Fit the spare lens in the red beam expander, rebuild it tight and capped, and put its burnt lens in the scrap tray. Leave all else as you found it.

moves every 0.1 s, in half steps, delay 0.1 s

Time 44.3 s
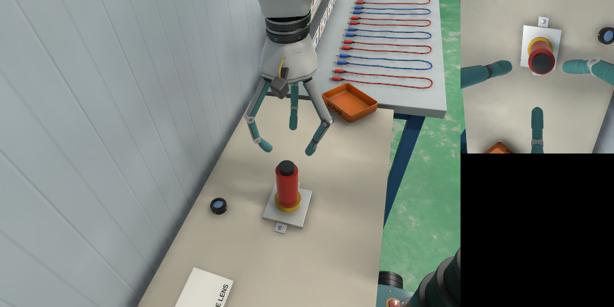C544 R511600356500600500430500571069t500459700i535520699m465520699e557518434

R494568492500522500500
R492594493500526500500e472536499
R492616493500528500500e469542501
R494626494500530500500
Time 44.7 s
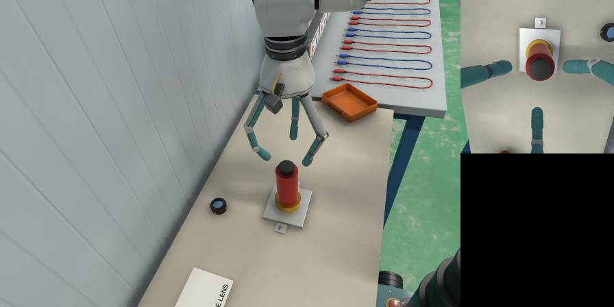C544 R510608355500600500437500577069t500459700i535521699m465520699e554521434

R496630493500530500500
R500630496501530502500
R500616496501530502500
R503598496501528502500
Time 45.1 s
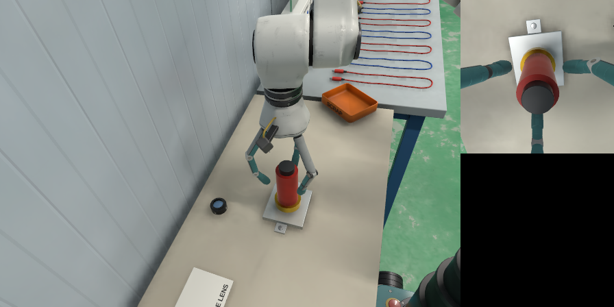C544 R509628355501600500450500586069t500459700i535521699m465520699e548529433

R503574496501528502500
R504554498498524501500
R502534499498518501500
Re502506504
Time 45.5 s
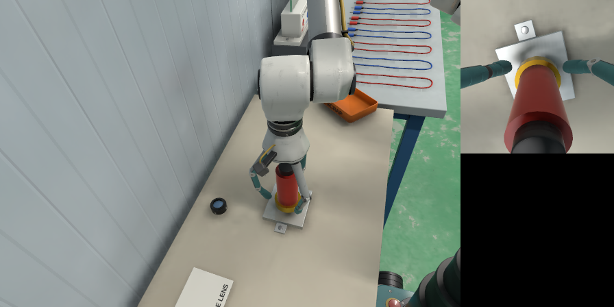C544 R509642355500600500463500593069t500459700i535521699m465520699e543537433

R501506497
hold
hold
hold
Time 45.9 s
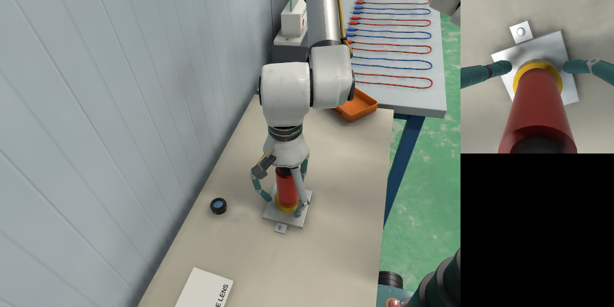C544 R509644355500600500467500594069t500459700i535521699m465520699e543537433

Rt500503500i498499500m502499500
R501498497500498500500t500508500i493496500m507496500
R501498497500496500500t500501500i498499500m502499500
Rt500512498i485491497m515491497
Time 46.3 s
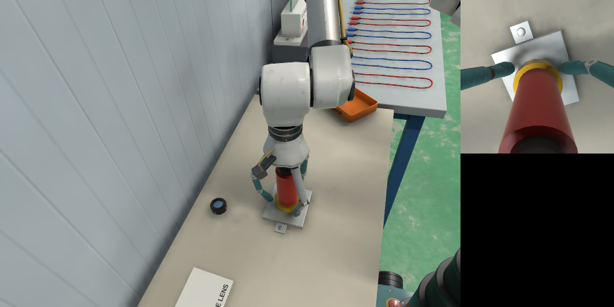C544 R509644355500600500467500594063t500463700i533519699m467519699e543537433

R501498497500496500500t500503500i498499500m502499500
R501498497503496501500t500504501i501500501m499501501
R501498497503494501500t500511498i485491497m516491497
R502498499501492502500t500528491i464479486m537479486
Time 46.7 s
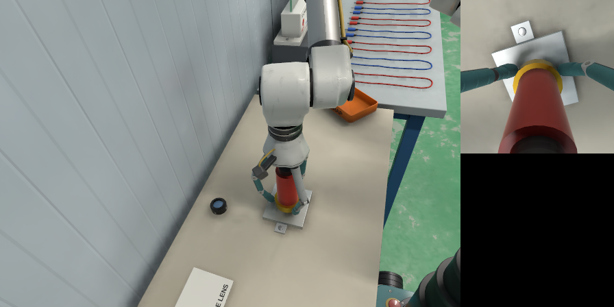C544 R509644355500600500465500594055t500468700i529517700m470517700e543537433

R502498499500488500500t500540484i450471476m551470475
R502498499500482500500t500535487i456474480m546474479
R502496499500470500500t500533489i458476482m543476481
R502496499500458500500t500532489i459476482m542476482
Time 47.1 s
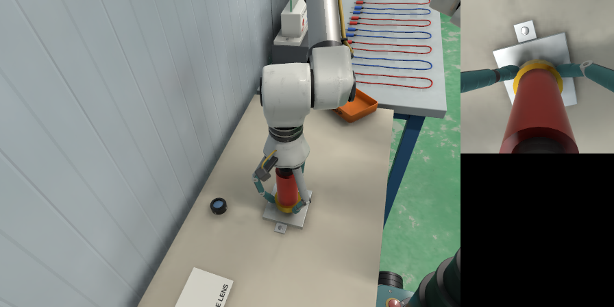C544 R509644355500600500459500591049t500470698i527516699m472516699e543537432

R502496499500444500500t500531490i459476483
R500496500500432500500
R500496500500418500500
R500496500500406500500i460477483m542477482e505500504
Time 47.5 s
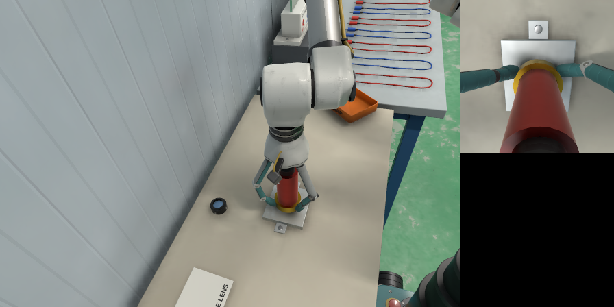C544 R509644355500600500434500575050t500470698i527516699m472516699e543538433

R500496500500388500500
R499496498500370500500
R499496498500358500500e504500503
R499496498500352500500
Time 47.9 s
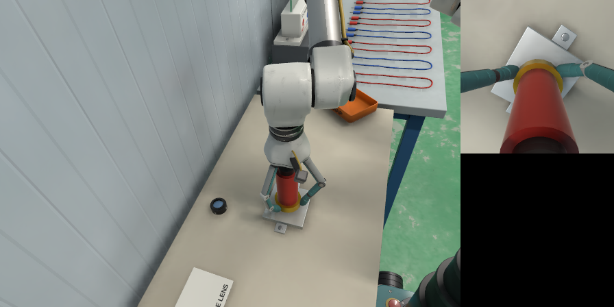C544 R509644355500600500403500526050t500470698i527516699m472516699e543538433

R499496498500350500500
R499496498500350500500e502506504
R498496496500350500500
R498496496500350500500t500530490i459478483
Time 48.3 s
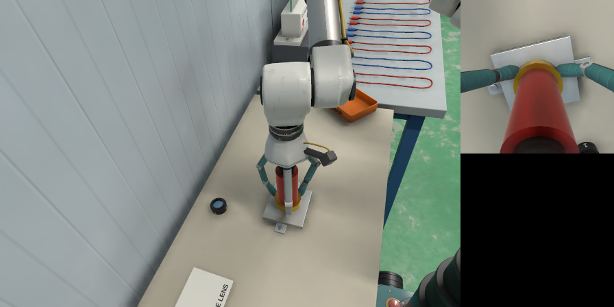C544 R509644355500600500409500458050t500470698i527516699m473516699e544539434

R500496496500348500500e501504502
R500496496500348500500
R500496496501348502500e502496499
R500496496501350502500
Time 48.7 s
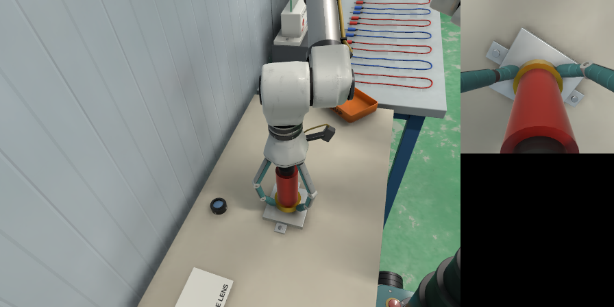C544 R509644355500600499475500403050t500470698i527516699m472516699e544540434

R500496496501350502500t500531490i458478483m543476482
R502496495500350500500
R502496495500348500500e503500501
R502496495501348502500
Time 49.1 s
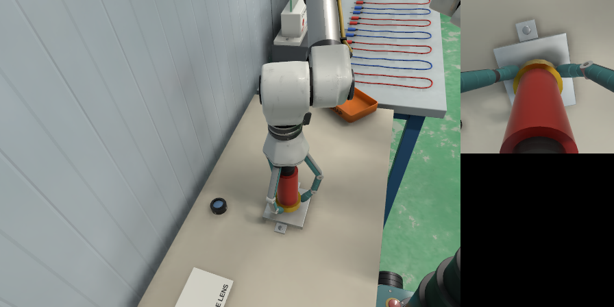C544 R509644355500600499552500414050t500470698i527516699m472516699e544540434

R502496495501348502500
R502496495501350502500e502504504
R504496495500350500500
R504496495500350500500
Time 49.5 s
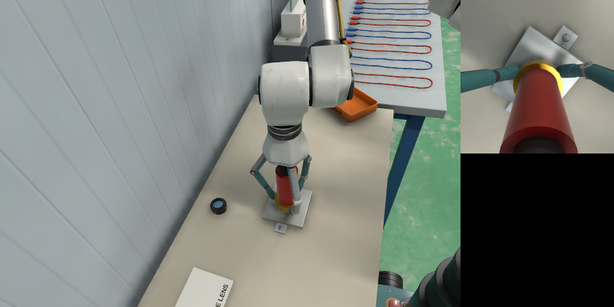C544 R508644355500600500597500477050t500470698i527516699m472516699e543540434

R504496495501348502500t500530490i460478483m543477481e504502503
R503496496501348502500
R503496496501348502500
R504496498500356500500t500531490i458477483m544477481e505504504
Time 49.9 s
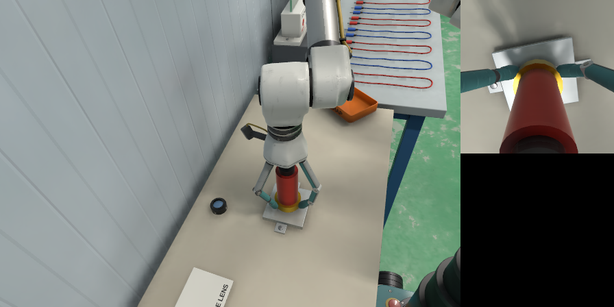C544 R508644355500600500584500554050t500470698i527516699m472516699e543540434

R504496498500394500500
R504496498500436500500
hold
hold
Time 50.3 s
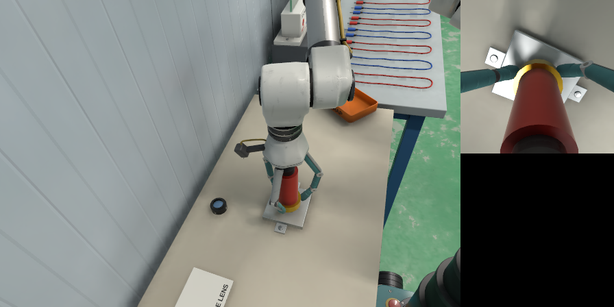C544 R508644355500600500546500589050t500470698i527516699m473516699e543540434

hold
hold
R502496499500502500500t500523493i468483489m533482488
R502496499500504500500t500508498i489494497m512494497
Rt500499500i501500500m499500500
